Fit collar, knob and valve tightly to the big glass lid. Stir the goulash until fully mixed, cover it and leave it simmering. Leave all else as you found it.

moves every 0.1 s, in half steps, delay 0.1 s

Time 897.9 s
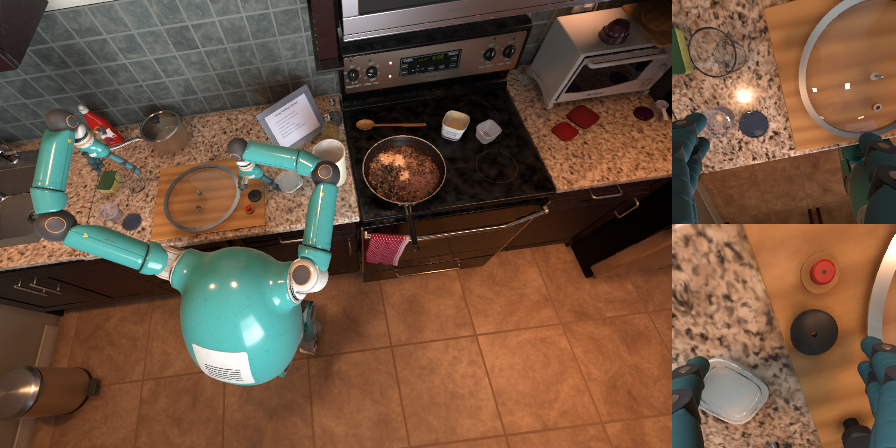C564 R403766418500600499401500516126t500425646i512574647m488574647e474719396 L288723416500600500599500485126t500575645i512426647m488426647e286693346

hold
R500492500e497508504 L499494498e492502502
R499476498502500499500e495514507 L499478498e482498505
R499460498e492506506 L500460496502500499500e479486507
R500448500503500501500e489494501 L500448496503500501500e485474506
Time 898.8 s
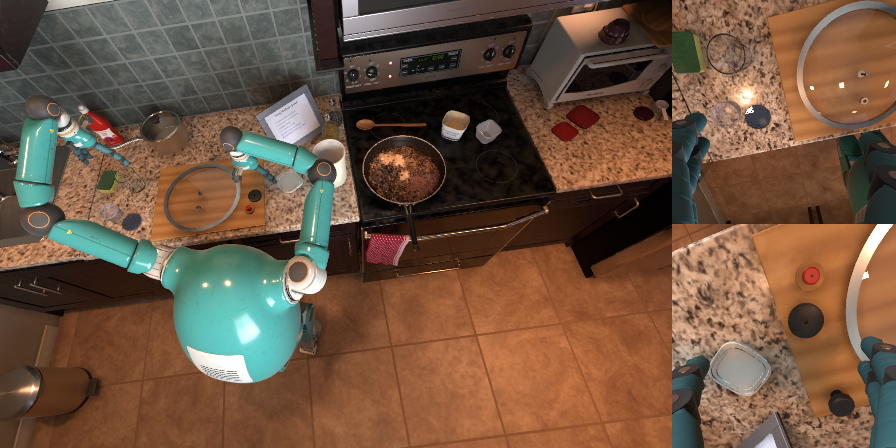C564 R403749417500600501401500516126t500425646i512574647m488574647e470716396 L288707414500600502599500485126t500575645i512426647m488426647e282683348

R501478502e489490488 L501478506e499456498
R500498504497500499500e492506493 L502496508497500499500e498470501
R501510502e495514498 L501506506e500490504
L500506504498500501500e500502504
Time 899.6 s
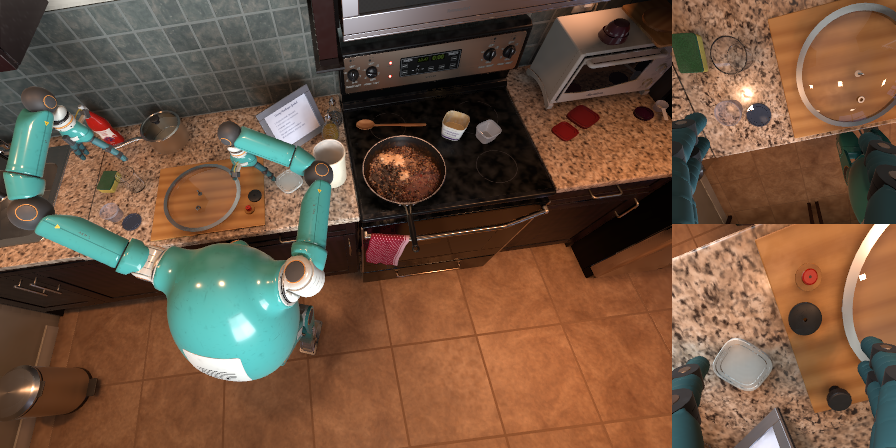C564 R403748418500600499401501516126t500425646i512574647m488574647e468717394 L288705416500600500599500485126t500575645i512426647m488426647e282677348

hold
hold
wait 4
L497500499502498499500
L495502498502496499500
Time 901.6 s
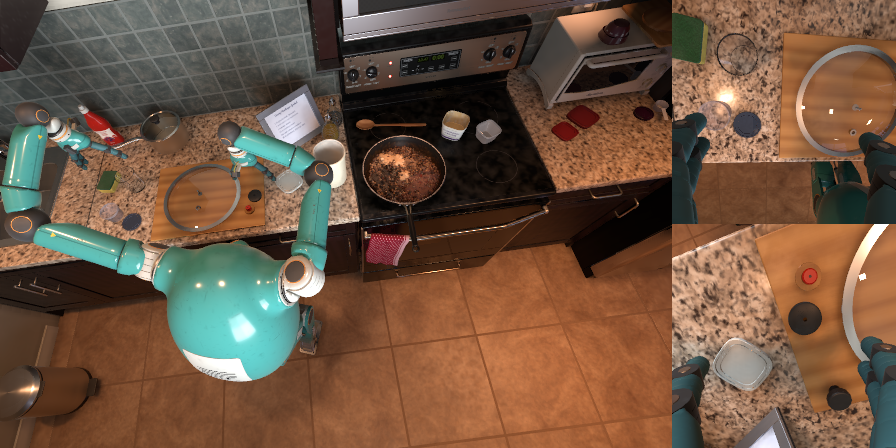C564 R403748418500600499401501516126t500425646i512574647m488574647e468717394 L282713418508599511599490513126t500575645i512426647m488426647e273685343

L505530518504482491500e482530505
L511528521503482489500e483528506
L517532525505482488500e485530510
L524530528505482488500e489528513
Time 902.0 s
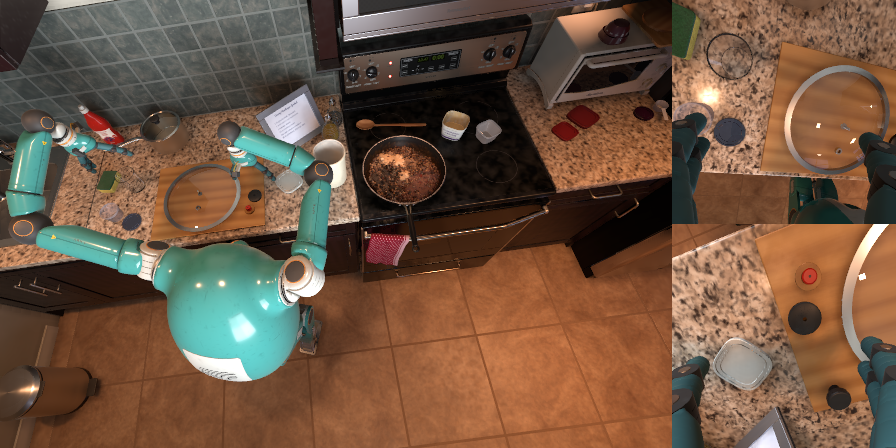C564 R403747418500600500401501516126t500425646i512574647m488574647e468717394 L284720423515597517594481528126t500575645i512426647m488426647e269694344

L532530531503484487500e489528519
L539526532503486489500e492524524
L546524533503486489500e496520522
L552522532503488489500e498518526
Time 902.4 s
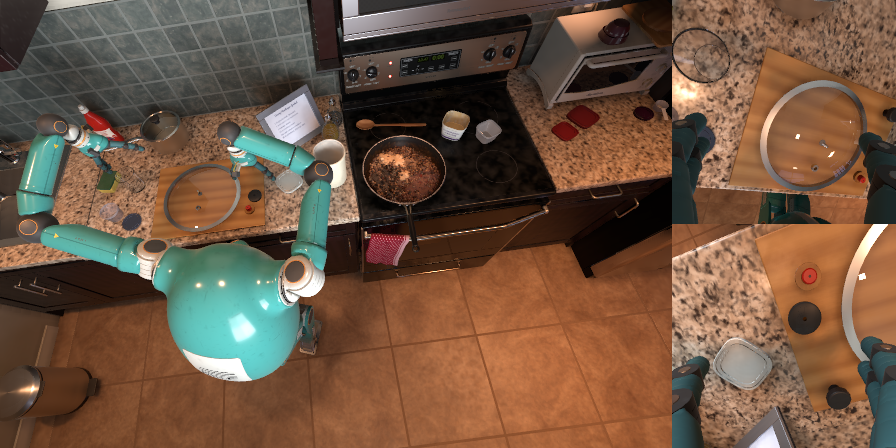C564 R403747418500600500401500516126t500425646i512574647m488574647e468716394 L290726429520596521589473537126t500575645i512426647m488426647e267698348

L557514532503488489500e501514529
L563510531503490492500
L566510527503490492500
L569502525504492494500e510502528
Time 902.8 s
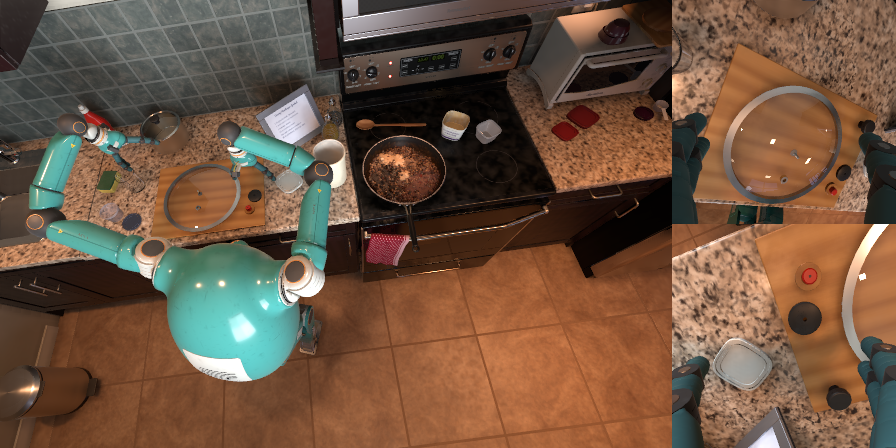C564 R403748418501600499401501516126t500425646i512574647m488574647e468717395 L303730436525594525583466544126t500575645i512426647m488426647e268702354

L572500521504494494500e512494528
L575494520504494495500e515490528
L571494515504492495500e516486526
L566490511504492495500e514486522
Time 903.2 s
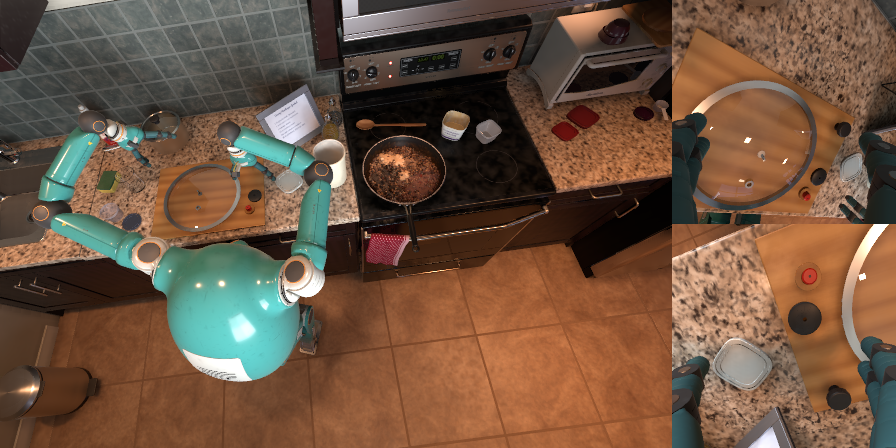C564 R403748418501600499401501516126t500425646i512574647m488574647e468717395 L319729441527592529579461547126t500575645i512426647m488426647e270701361

L564488507505494497500e515484521
L561490505505494497500e516482519
L557486502506494499500e516478514
L554484499506494499500e517474511
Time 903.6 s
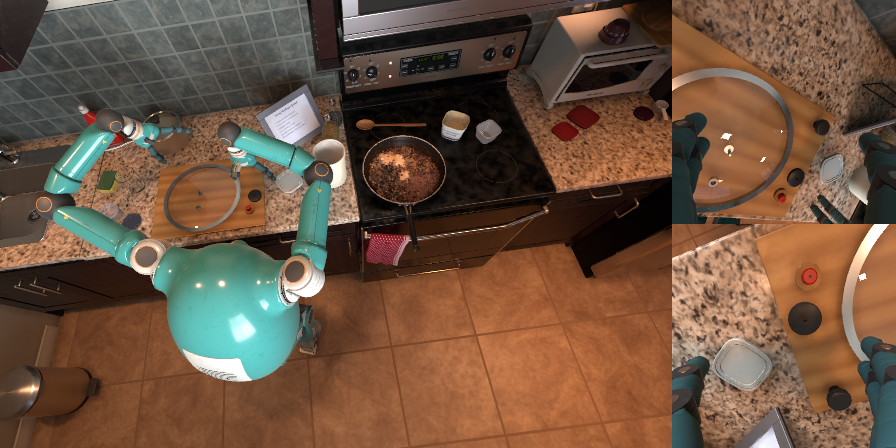C564 R403748418501600499401501516126t500425646i512574647m488574647e468717395 L333727443528590534575458550126t500575645i512426647m488426647e273697366

L547486496506494499500e515476508
L543486496506496499500e516474505
L538486496506496499500e515474503
L533486494504494500500e514474502
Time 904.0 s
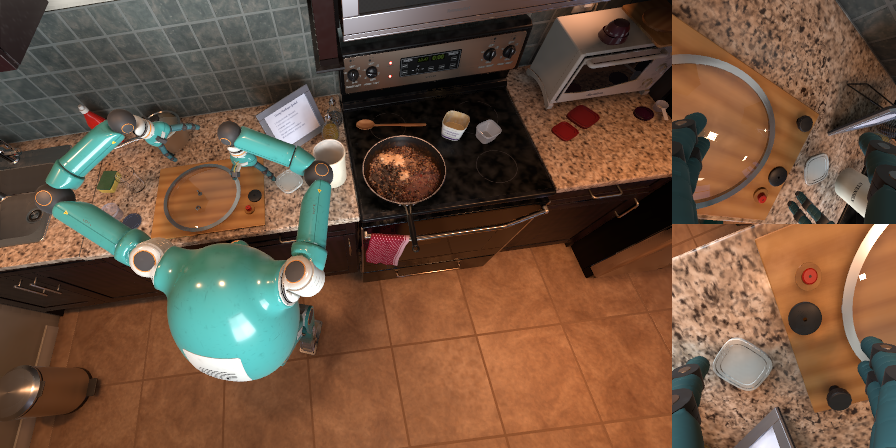C564 R403748418501600499401501516126t500425646i512574647m488574647e468717395 L344724443526588540573455551126t500575645i512426647m488426647e277691368

L528488493504494500500e512478501
L525490492504496500500e511482499
L520490494504496500500e510482497
L516492496504496500500e508486498
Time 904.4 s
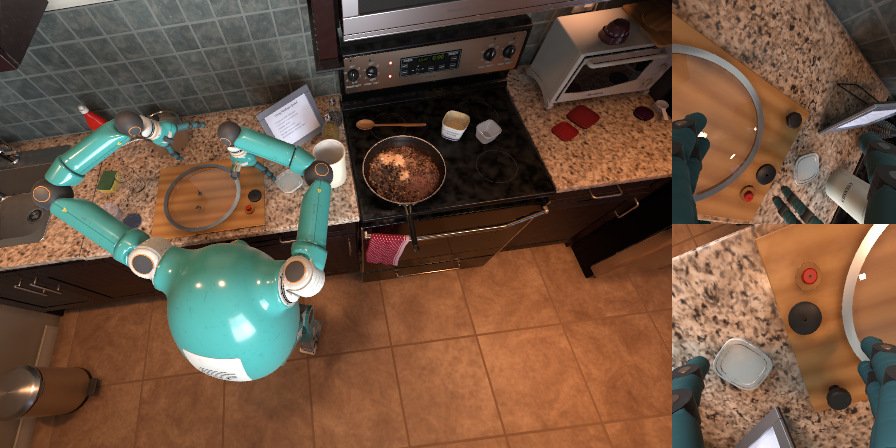C564 R403748418500600499401501516126t500425646i512574647m488574647e468717395 L351721441524586544571453552126t500575645i512426647m488426647e280686368

L513490495504496498500e507484496
L512496496502496499500e505488497
L508496498e505490497
L504498498
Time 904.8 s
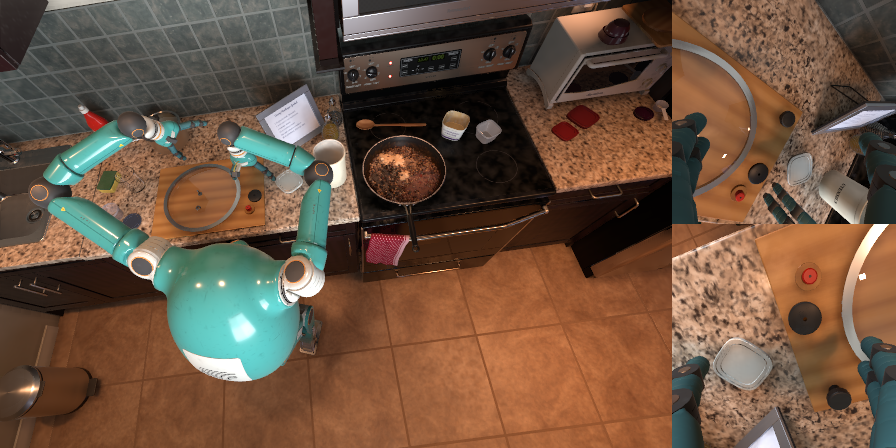C564 R403748418500600499401501516126t500425646i512574647m488574647e468717394 L354719441523585547569451553126t500575645i512426647m488426647e282683368

L502496499502500499500
hold
hold
R485498528517494511500t500501500i500499500m500499500e518488495 Lt500498500i500502500m500502500
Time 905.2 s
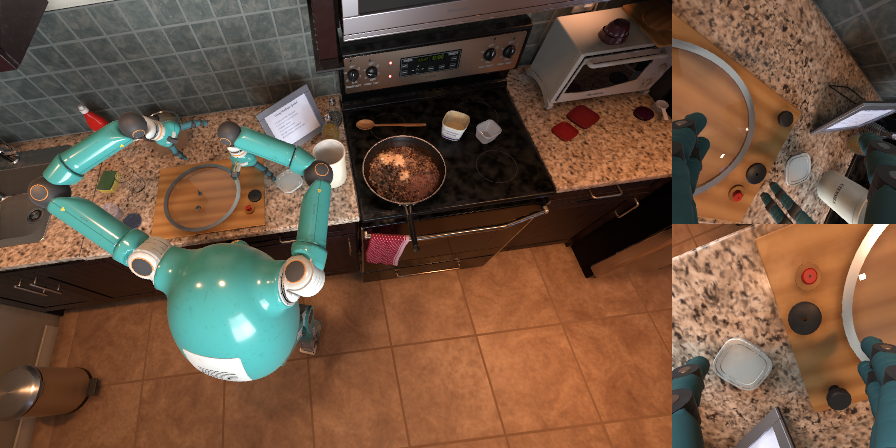C564 R403748418500600499401501516126t500425646i512574647m488574647e468717395 L354719441524585548569451553126t500575645i512426647m488426647e282683367

R472498555534486523500t500510500i500490500m500490500e526486493 L500502500499500503500t500490500i500510500m500510500
R472492559545480526500t500512500i500488500m500488500e535500493 Lt500488500i500512500m500512500
R477488557549476524500t500511499i500489499m500489499 Lt500489500i500511500m500511500
R483484549551472521500t500508499i500490499m500490499 Lt500492500i500511500m500511500
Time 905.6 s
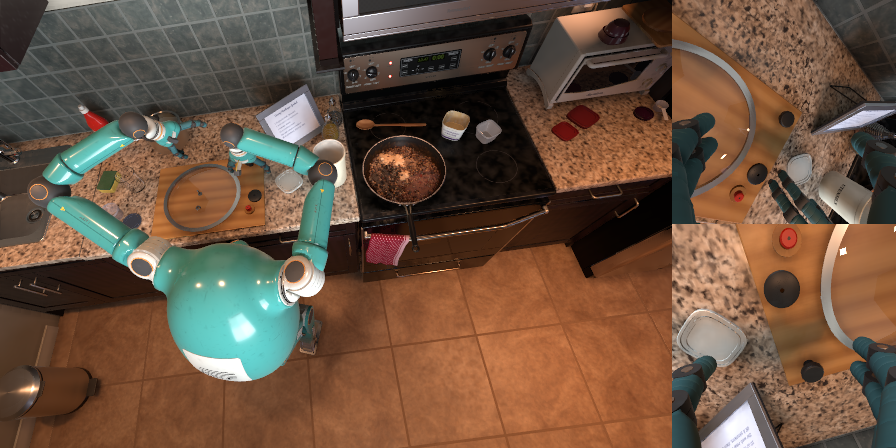C564 R397746429484596524402483503110t500436646i512563647m488563647e475716393 L354719441523585547570452553111t500564646i512437647m488437647e282682368

R489476544555468519500t500506500i500489500m500489500 Lt500494500i500511500m500511500
R494470537556466516500t500506500i500488500m500488500 Lt500495500i500511500m500511500
R498466530558466513500t500506500i500495500m500495500 Lt500494500i500510500m500510500
R500462522560466512500t500507500i500495500m500495500 Lt500493500i500504500m500504500
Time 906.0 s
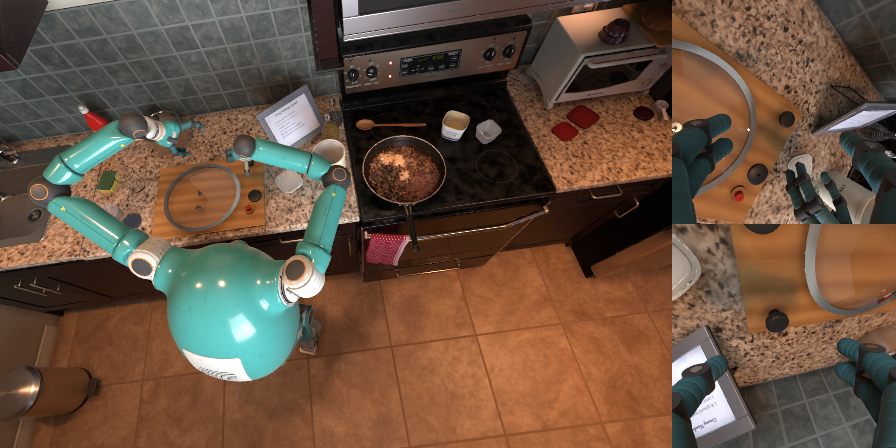C564 R395742438465579550407475475092t500443646i512551647m488551647e483721391 L354719441523585547570452553092t500557646i512448647m488448647e282682367

R504458516561466509500t500508500i500496500m500496500 Lt500492500i500504500m500504500
R507454510562466506500t500499500i500497500m500497500 Lt500500499
R508452503564468505500t500510500i500488499m500488499 Lt500491500i500512499m500512499
R509450495564468503500t500503500i500499500m500499500 Lt500497500i500501500m500501500
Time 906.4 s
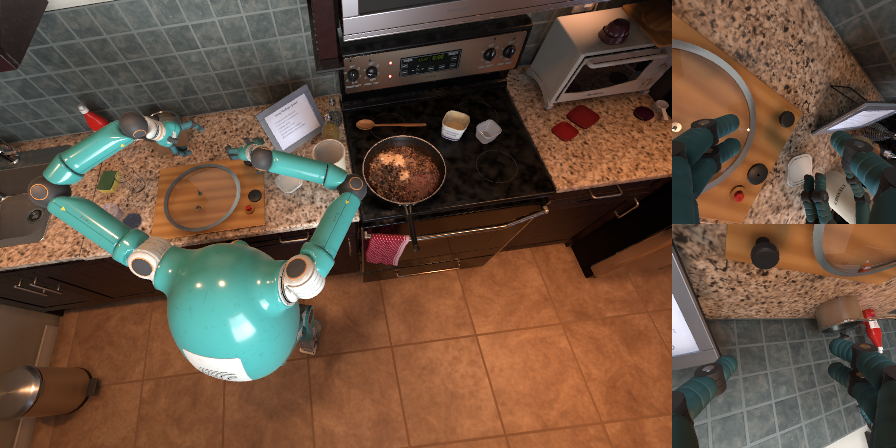C564 R395730443443543570420492440080t500449646i512546647m488546647e499729384 L354719441523585547570452553079t500551646i512455647m488455647e282682367

R507450487567468499500t500503500i500501500m500501500 Lt500495500i500502500m500502500
R505452479568470496500 Lt500500499i500495500m500495500
R507456474569472494500
R507460465571472490500 Lt500501500
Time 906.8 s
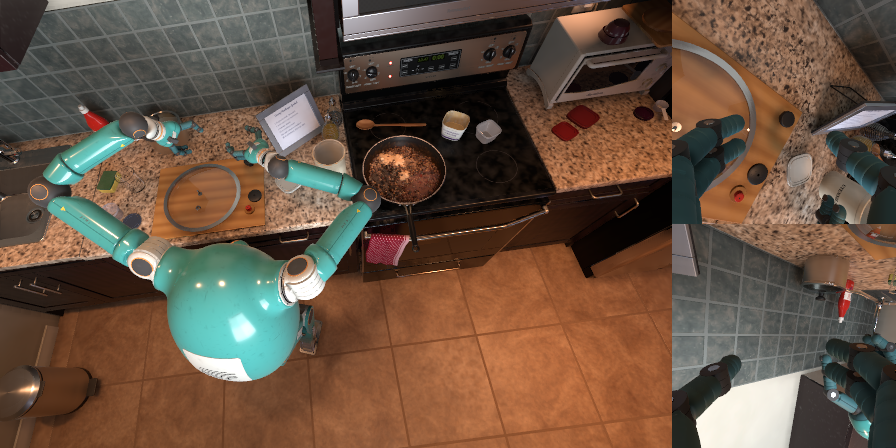C564 R396718440427509568436528428074t500454646i512544646m488544646e509735377 L354719441523585547570452553072t500546645i512457647m488457647e282682367

R506466459574472487500
R505476453574472482500
R506484450575472479500
R506492445576472477500
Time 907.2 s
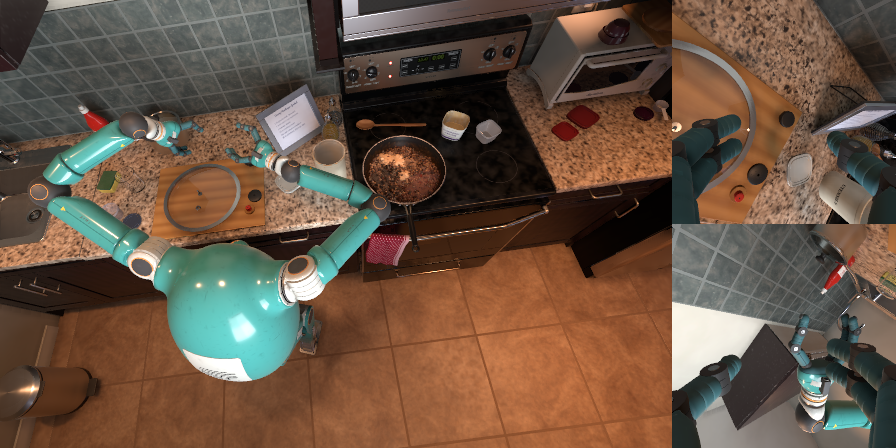C564 R398711431414485549457572445074t500454646i512545646m488545646e516735371 L354719441523585547570452553074t500546646i512455647m488455647e282682367

R506502445577474474500
R506512445577474471500
R507522447576472468500
R510532450576470463500
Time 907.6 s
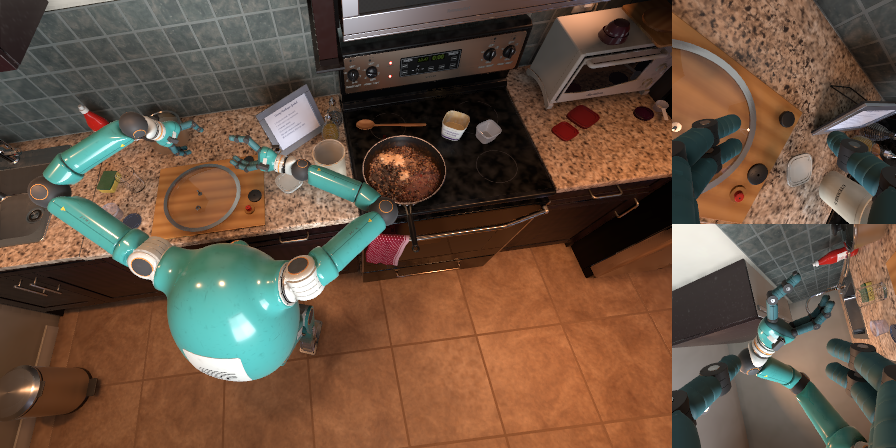C564 R399712418404484521482598491074t500454646i512545646m488545646e519731367 L354719441523585547570452553075t500546646i512455647m488455647e282682367

R513540455575470462500
R516546460574468460500e501462497
R520552465571466459500e496458502 Le497506504
R525556474568464458500e492462506
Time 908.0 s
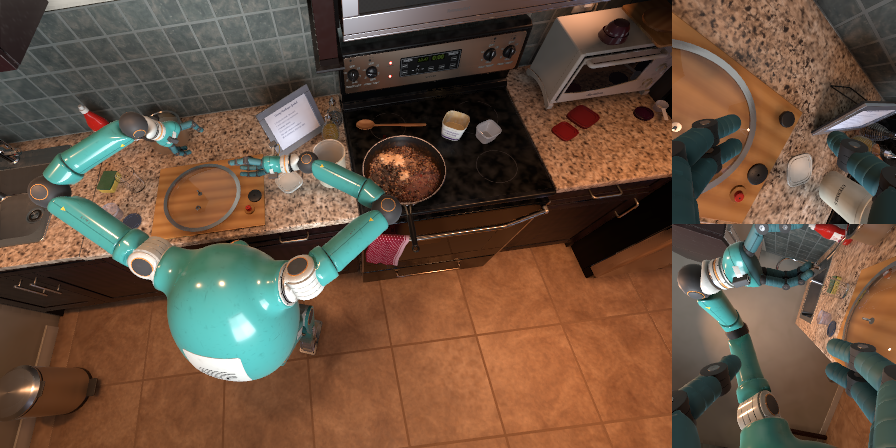C564 R401720409400505499504592539074t500454646i512545646m488545646e520725366 L354719441523585547570452553075t500546646i512455647m488455647e282682367

R528560481565462455500e488464511
R531556486560462455500e487460509
R537556492556460455500
R541556497551460456500
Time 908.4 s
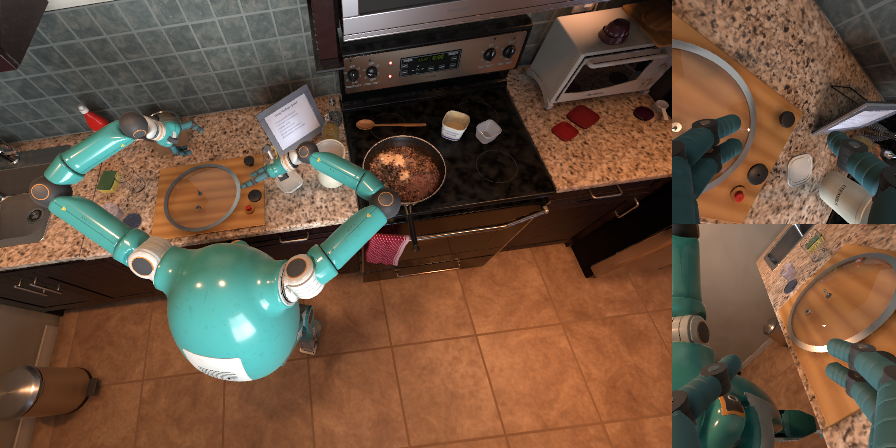C564 R408735403413547483512553584074t500454646i512545646m488545646e517716368 L354719441523585547570452553075t500546646i512455647m488455647e282683368

R546554501548460453500 L500502500
R547546505543462453500
R551542507540462455500e482466509
R556538509535464455500e483466506
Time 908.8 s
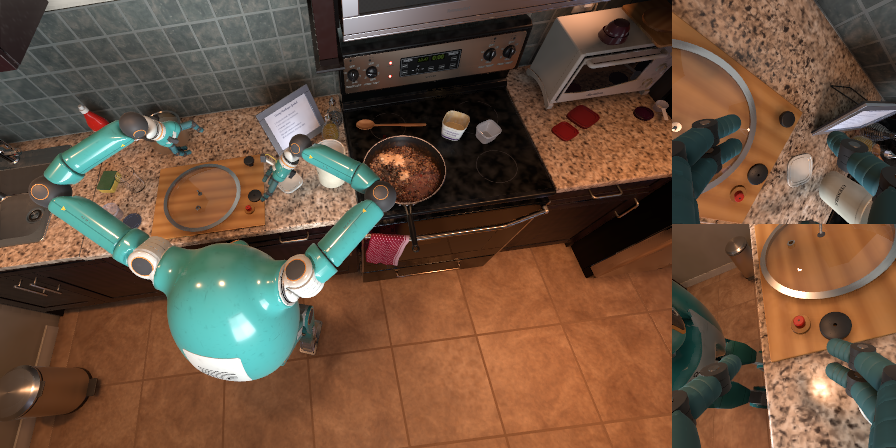C564 R419747404441579483497519598074t500454646i512545646m488545646e514709370 L354719441523585547570452553075t500546646i512455647m488455647e282683368

R560534512531466455500e485472506
R564528514526468455500e487476505
R570524513524472454500e489476501
R577516514521478453500e492476497
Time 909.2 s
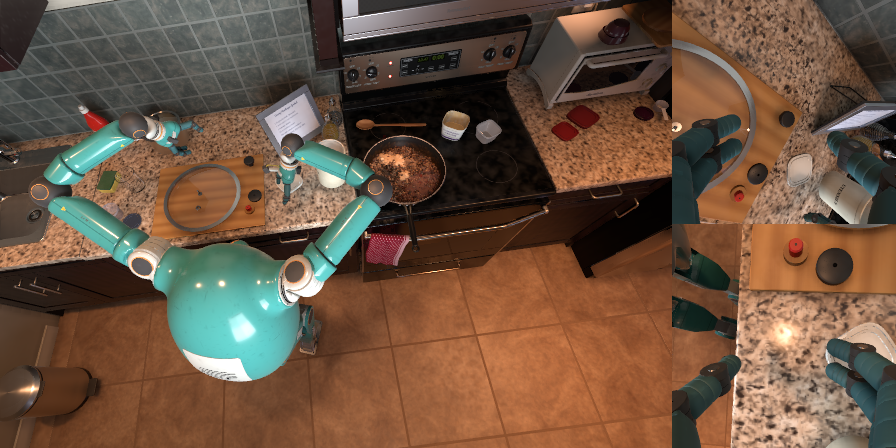C564 R431754406470595491477502597074t500454646i512545646m488545646e512705371 L354719440523585547570452553075t500546646i512455647m488455647e282683368

R577510514516484456500e495480496
R549506508509490473500
R518502504
hold
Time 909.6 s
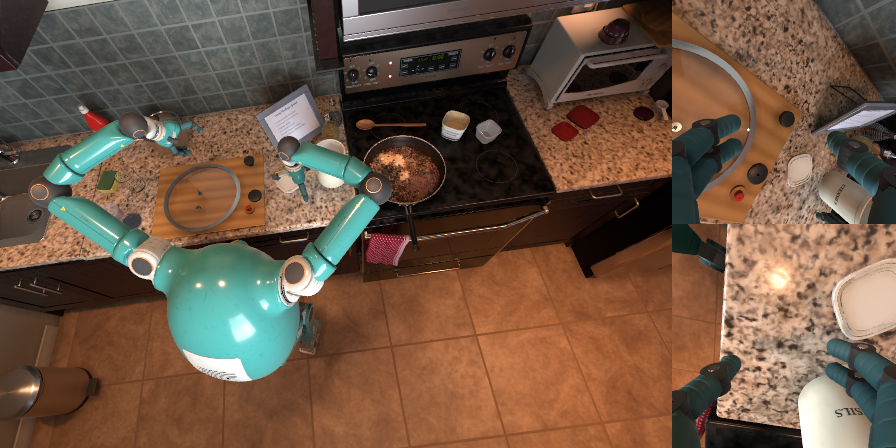C564 R447757409499600500465500593074t500454646i512545646m488545646e511701370 L354719440523585547570452553075t500546646i512455647m488455647e282683368

hold
hold
hold
B500502503
B500507510
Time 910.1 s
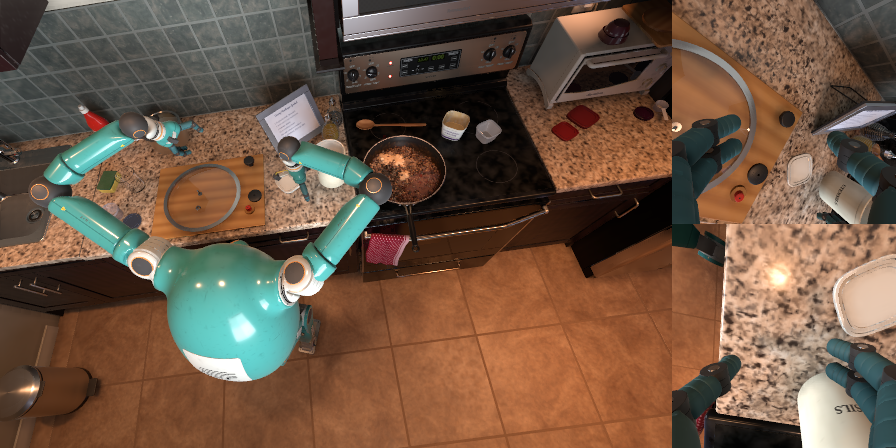C564 R447757410500600500464500593074t500454646i512545646m488545646e511701370 L354719440522585547570452553075t500546646i512455647m488455647e281683368

B499515521
B498522531
B497528539
B497531543
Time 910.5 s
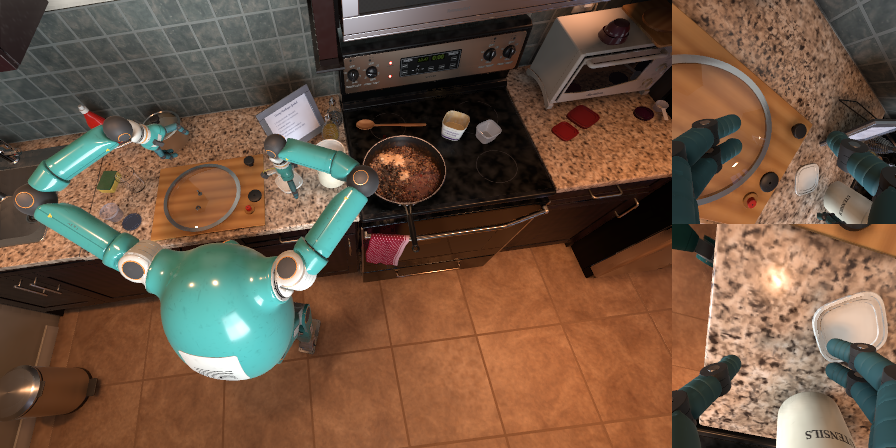C564 R432757413499600500458500591074t500454646i512545646m488545646e502701377 L338719438519585549566452558075t500546646i512455647m488455647e273683362

B497531544
B497529541
B497526536
B498520528
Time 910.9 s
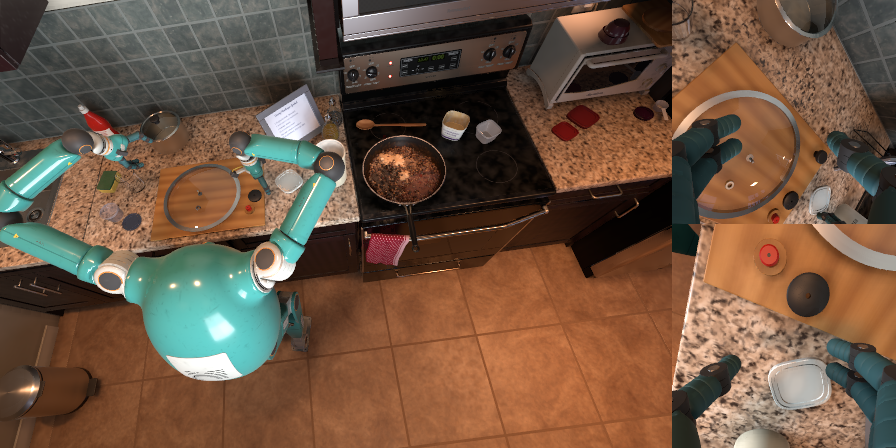C564 R405757417500600500446500584074t500454646i512545646m488545646e478701390 L307719429513585551557452566075t500546646i512455647m488455647e253683345

R502500499 B499513519
L505500502500500500500
hold
hold
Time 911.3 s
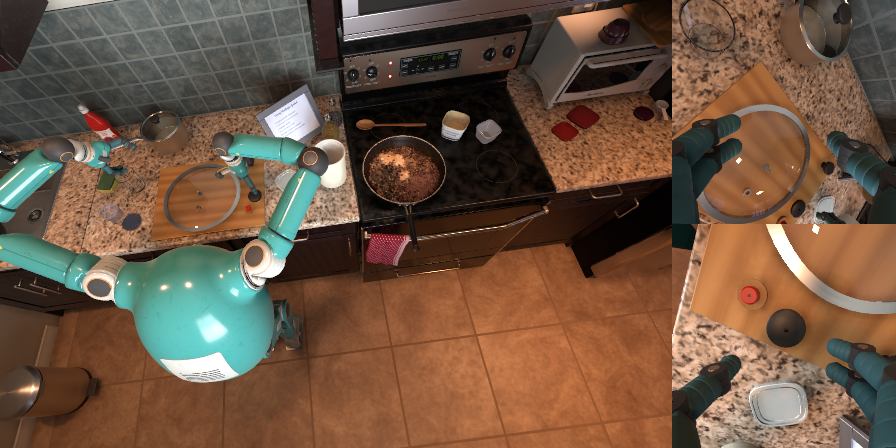C564 R395757418500600500442500582074t500454646i512545646m488545646e467701395 L297719425511585552554451569075t500546646i512455647m488455647e245683337

hold
hold
L497500499
hold
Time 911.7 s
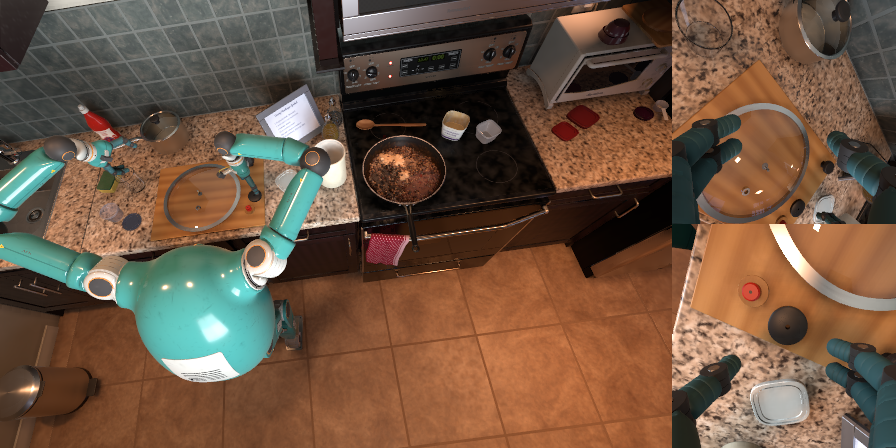C564 R395757418500600500443500582074t500454646i512545646m488545646e467701395 L298719425511585552554451569075t500546646i512455647m488455647e245683337

hold
hold
hold
R495522498i500499500m500499500
R490546498t500507499i500494500m500494500
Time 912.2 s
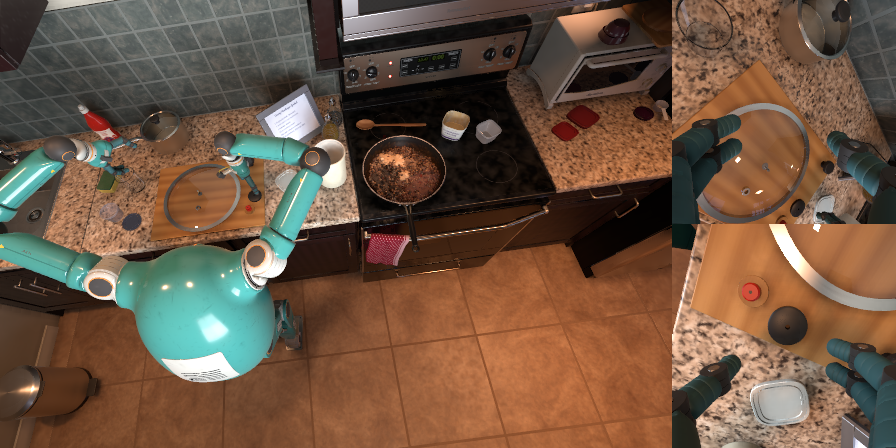C564 R395757418500600500443500582074t500454646i512545646m488545646e467701395 L298719425511585552554452569075t500546646i512455647m488455647e245683337

R489560497t500502499i500497500m500497500
R489560497t500507500i500494500m500494500
R493552499t500499500i500501500m500501500
R496542500t500499500
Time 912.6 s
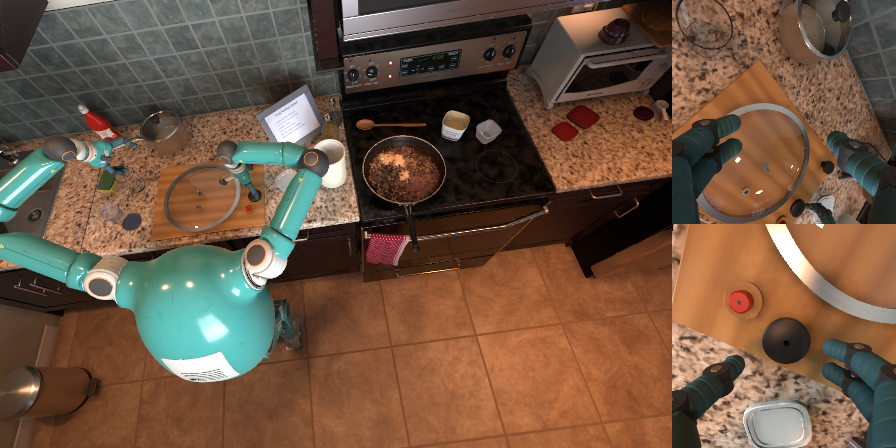C564 R393770417500600500443500582064t500459645i512540646m488540646e466708398 L298719425511585552554452569075t500546646i512455647m488455647e245683337

R499536498t500498500
R499532498
R500520500e496502502
hold
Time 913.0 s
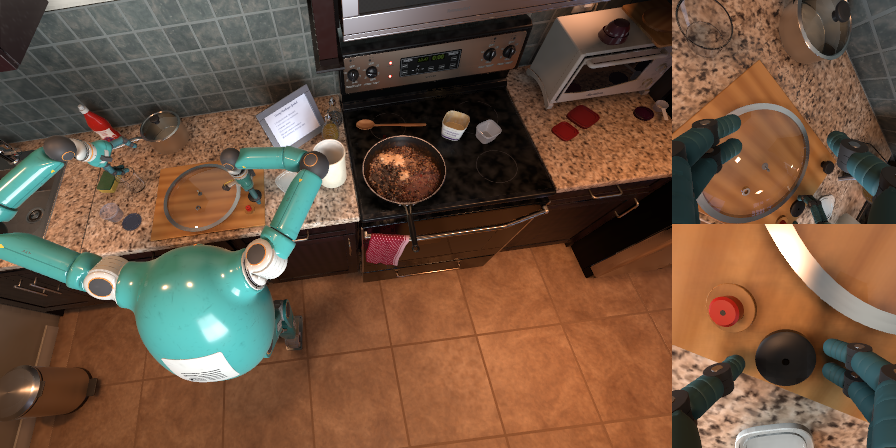C564 R392777417500600500443500582068t500457645i512542646m488542646e465711399 L298719425511585552554452569075t500546646i512455647m488455647e245683337

hold
Rt500504500i500496500m500496500
Rt500507500i500494500m500494500
Rt500504500i500497500m500497500
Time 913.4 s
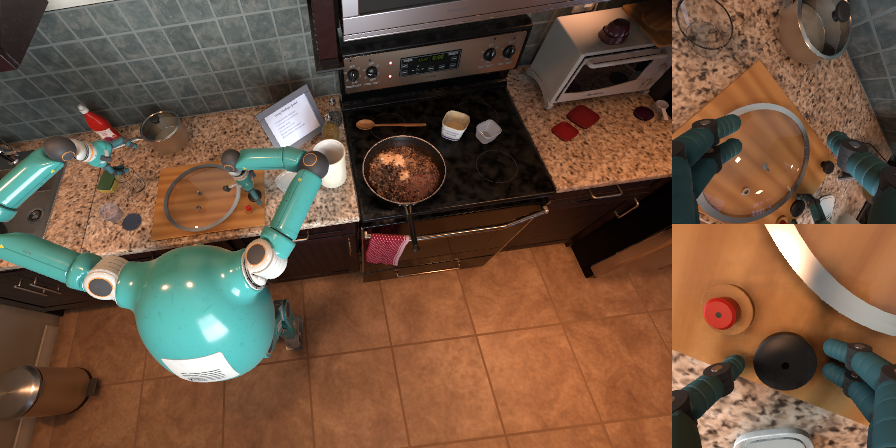C564 R392778417500600500443499582067t500458645i512541646m488541646e465710399 L298719425511585552554452569075t500546646i512455647m488455647e245683337

Rt500508499i500493500m500494500
Rt500511498i500490499m500490499
Rt500511498i500490499m500490499
Rt500510499i500491499m500490499
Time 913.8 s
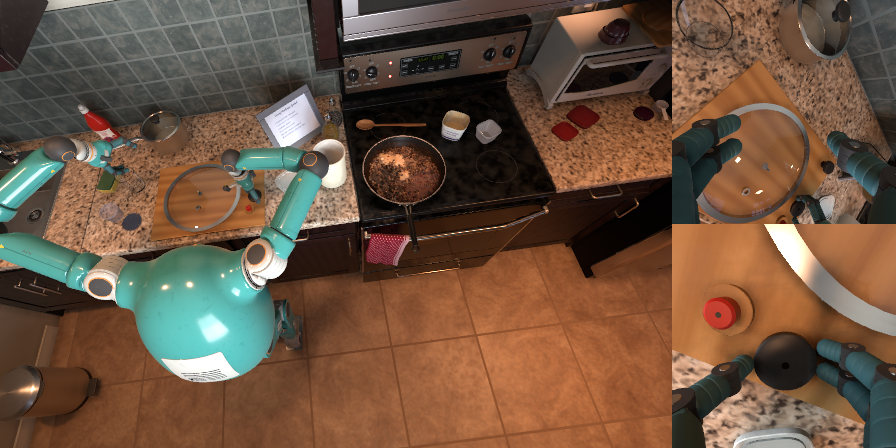C564 R392778417500600500443499582051t500467645i512534646m488535646e465710399 L298719425511585552554452569075t500546646i512455647m488455647e245683337

Rm500490499
R500496500t500510499m500489499
R500478500t500510498i500492499
R501456502i500493499
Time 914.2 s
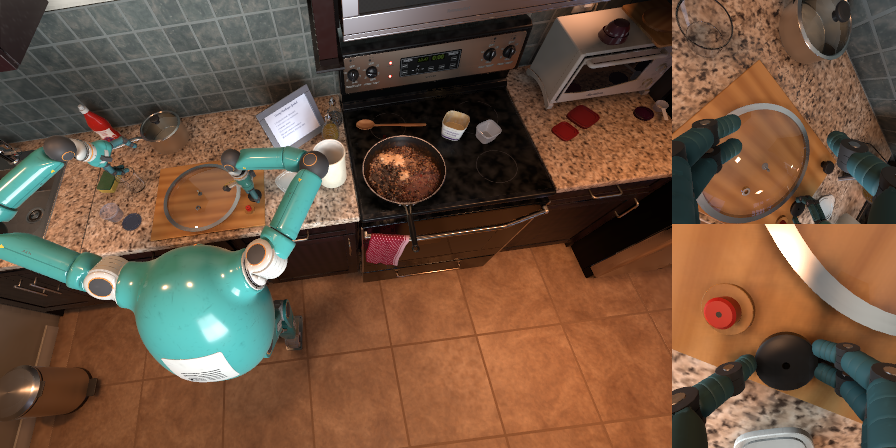C564 R392777417500600500443500582048t500468645i512531646m488533647e465710399 L298719425511585552554452569075t500546646i512455647m488455647e245683337

R496436502m500491499
R488426502
R462434504499500498500t500509498i500494499
R434448507m500492498
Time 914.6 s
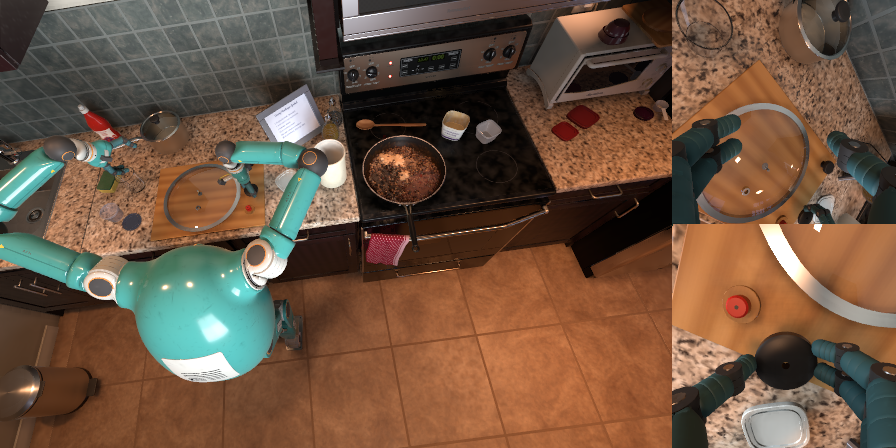C564 R390763418499600500443500582048t500468645i512531646m488533647e462703399 L298719425511585552554451569075t500546646i512455647m488455647e245683337

R409466511t500508498i500495499e413478527
R394478512e397482526
R387484511t500509498m500492499e390492523
R387486513t500510498i500494500m500491499e388494515
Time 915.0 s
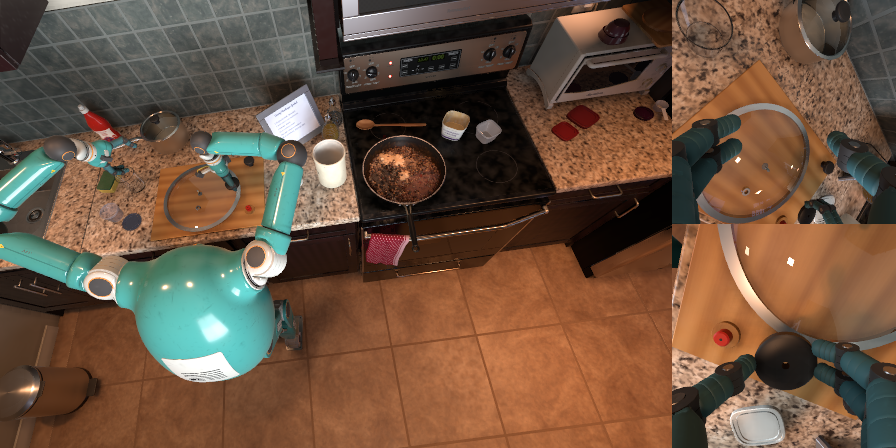C564 R370756419501600499443501582048t500467645i512531646m488533646e440700405 L298719425511585552554452569075t500546646i512455647m488455647e245683337

R389486512t500511498
R395486511i500493499
R417488509t500510498
R443492507t500508498i500494498
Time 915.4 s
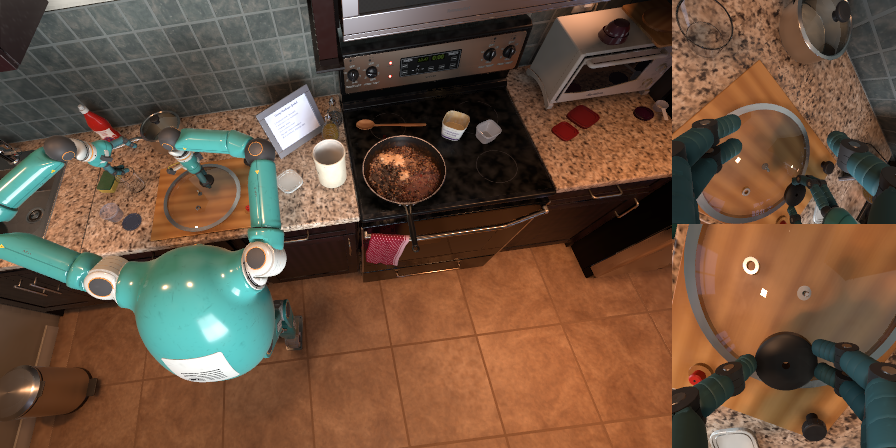C564 R349754421501600499443501582048t500468645i512532647m488534647e422700405 L298719425511585552554452569075t500546646i512455647m488455647e245683337

R472494503i500495499m500492499
Rt500507498
Rt500508498
Rt500509498
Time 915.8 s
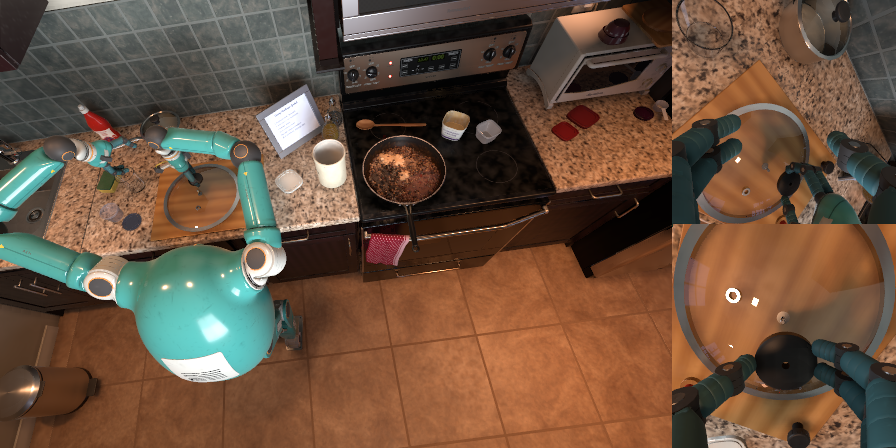C564 R341752422501600499443501582048t500468645i512531646m488533647e413700404 L298719425511585552554452569075t500546646i512455647m488455647e245683337

R497504499t500510498i500494499m500491498
R489516492
R481528485
R479536481
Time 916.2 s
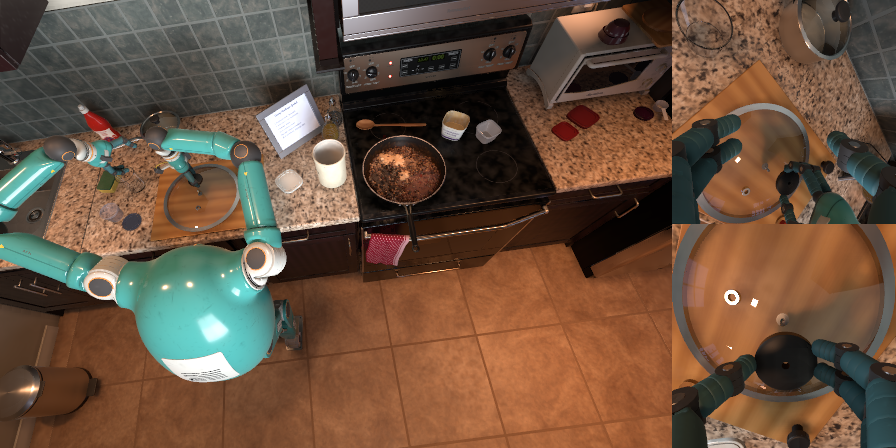C564 R340754422500600500443500582048t500468645i512531646m488533647e413700404 L298719425511585552554452569075t500546646i512455647m488455647e245683337

R483536484
R489534492
R495528496
R499516498
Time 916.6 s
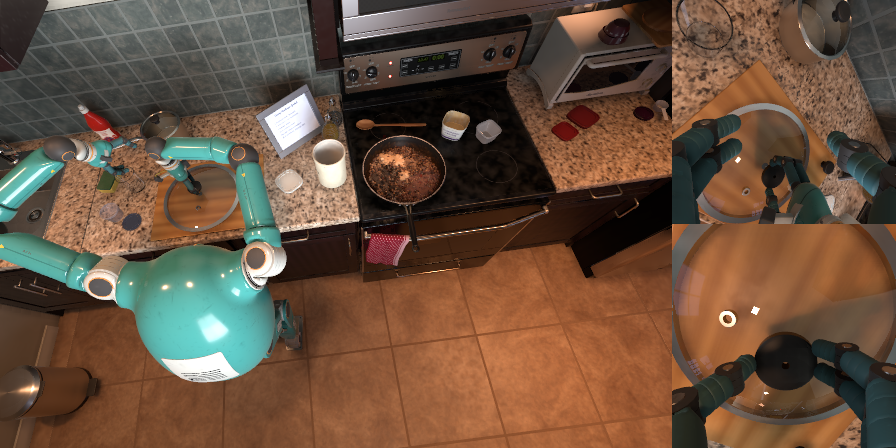C564 R336762418500600500443501582048t500468645i512531646m488533647e410704405 L298719425511585552554452569075t500546646i512455647m488455647e245683337

R500506500
hold
hold
hold
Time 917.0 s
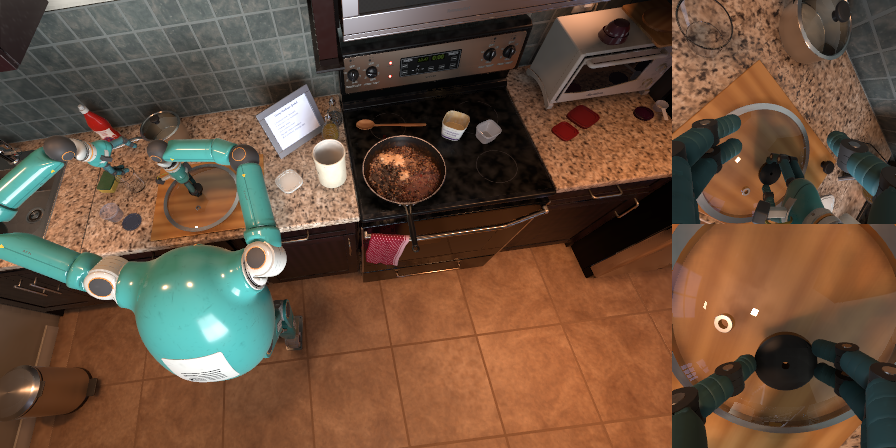C564 R336764418500600500443501582048t500468645i512531646m488533647e410705405 L298719425511585552554452569075t500546646i512455647m488455647e245683337

R500504500
R500508500
R500510500
R500510500
R500512500
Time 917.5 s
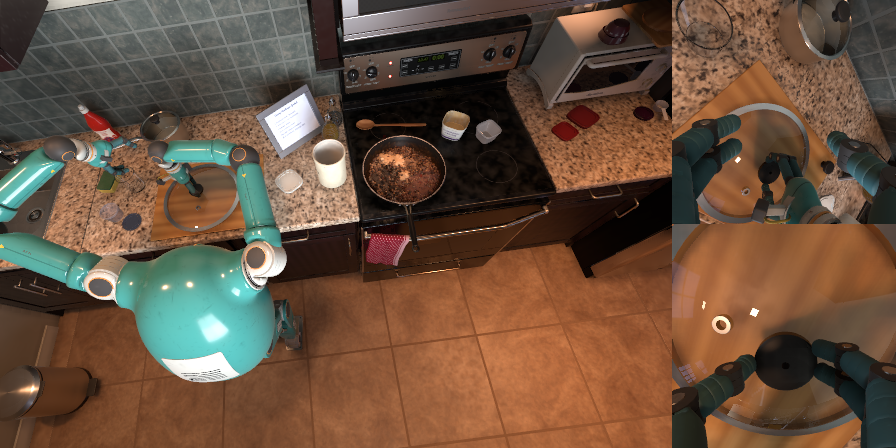C564 R336766418500600500443501582048t500468645i512531646m488533647e410706405 L298719425511585552554452569075t500546646i512455647m488455647e245683337

R500512500
R500510500
R500510500
R500510500
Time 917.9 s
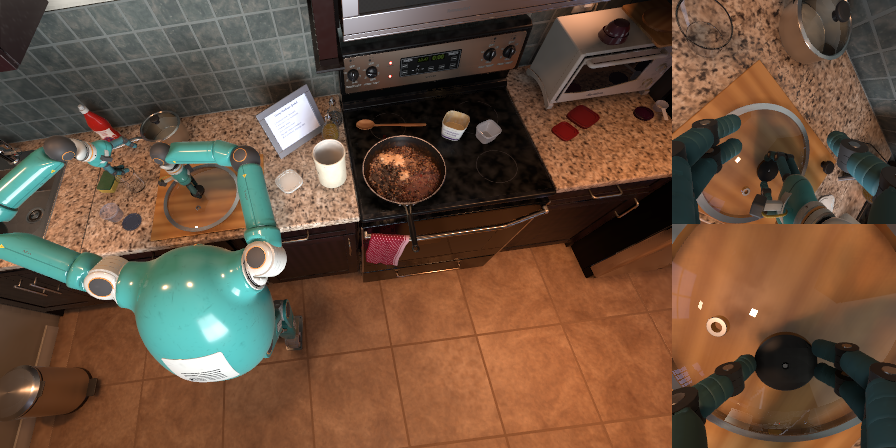C564 R336768418500600500443501582048t500468645i512531646m488533647e410707405 L298719425511585552554452569075t500546646i512455647m488455647e245683337

R500510500
R500512500
R500512500
hold
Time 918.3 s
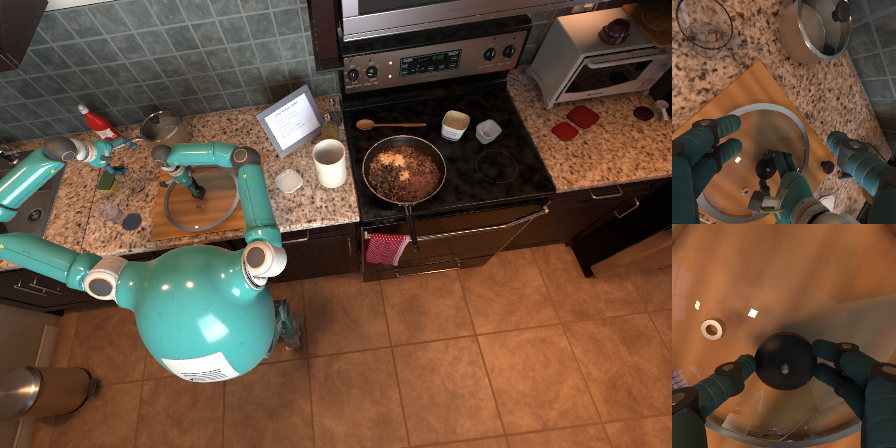C564 R336770418500600500443501582048t500468645i512531646m488533647e410709406 L298719425511585552554452569075t500546646i512455647m488455647e245683337

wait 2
Rt500505499i500497499m500496499
Rt500501500i500500501m500500501
Rt500498500i500502500m500501500
Rt500497500i500503500m500503500
Rt500496500i500504500m500504500
Rt500494500i500508500m500507500
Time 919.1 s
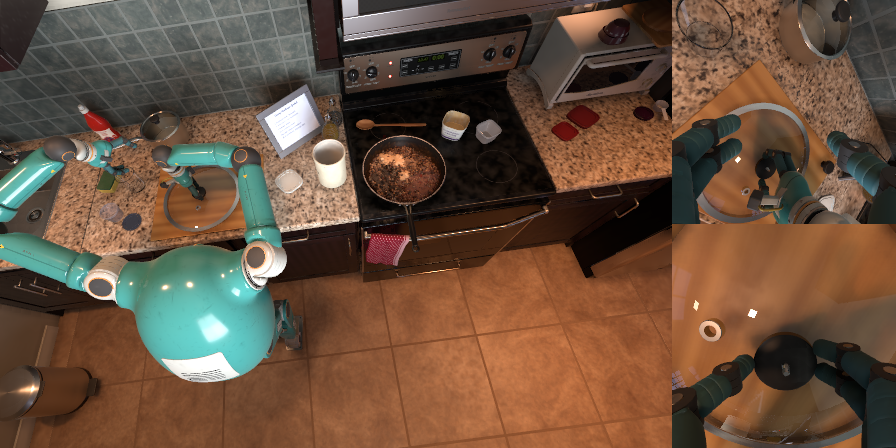C564 R336771418500600500443500582052t500465645i512533646m488535646e410709406 L298719425511585552554452569075t500546646i512455647m488455647e245683337

Ri500508500m500507500
Ri500508500m500507500
Ri500506500m500505500
hold
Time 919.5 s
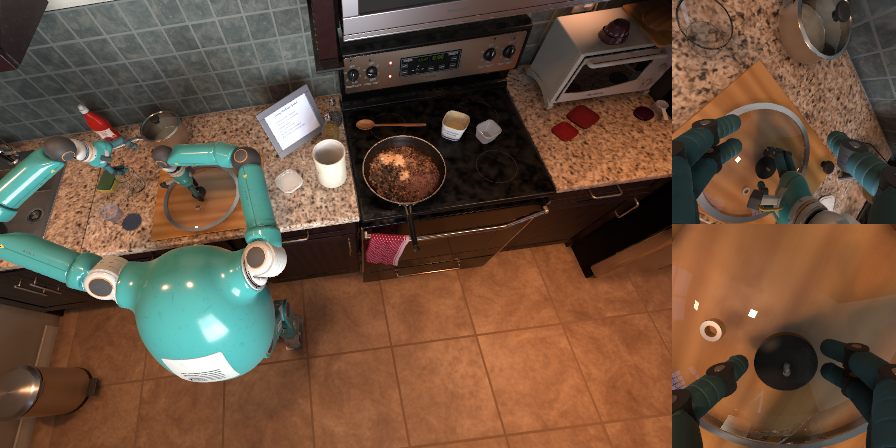C564 R336771418500600500443500582064t500460645i512540646m488541646e410709406 L298719425511585552554452569075t500546646i512455647m488455647e245683337

R500490500
R502468499i500501501
R508446507t500502500i500496500m500496500
R523438519i500495500m500495500e517462494
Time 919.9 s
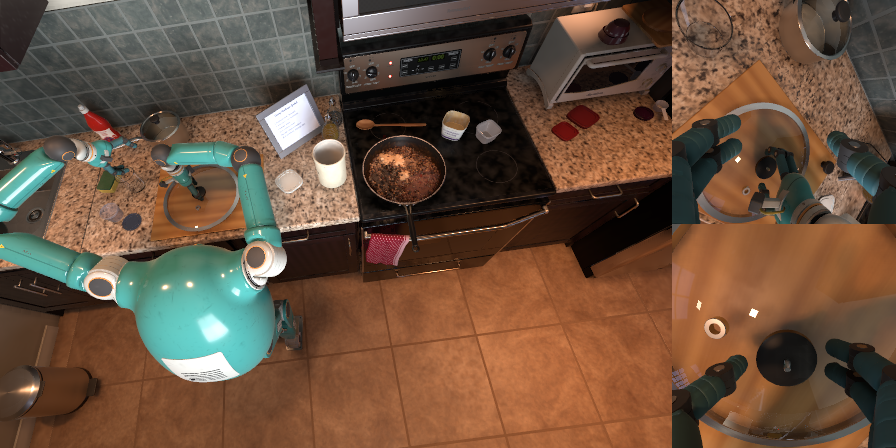C564 R336768418500600500443500582067t500459645i512544646m488544646e411707406 L298719425511585552554452569075t500546646i512455647m488455647e245683337

R546450537i500495500m500495500
R568474557500502500500t500502500i500499500m500499500
R583494570t500506500i500496500m500497500
R588500574500502500500t500502500i500498500m500498500
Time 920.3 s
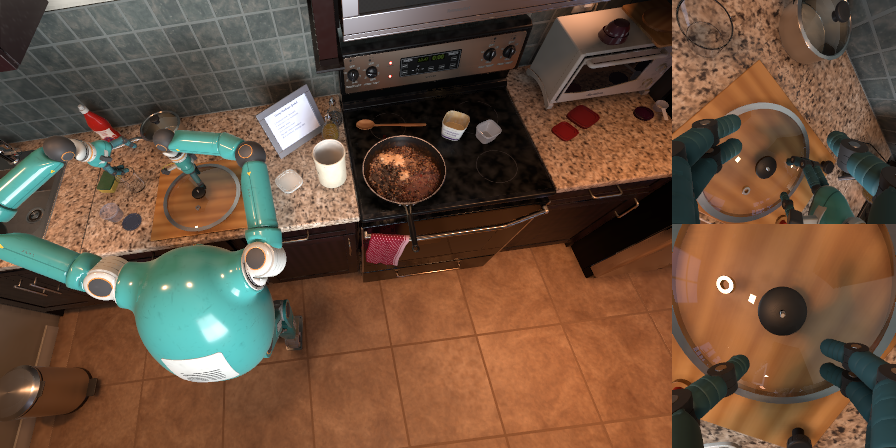C564 R346758426500600500443500582061t500461645i512539646m488539646e418702405 L298719425511585552554451569075t500546646i512455647m488455647e245683337

R588502574t500505500i500495500m500494500
R588502574500502500500t500497500i500499500m500499500
R588502574
R587502572501502497500i500501500
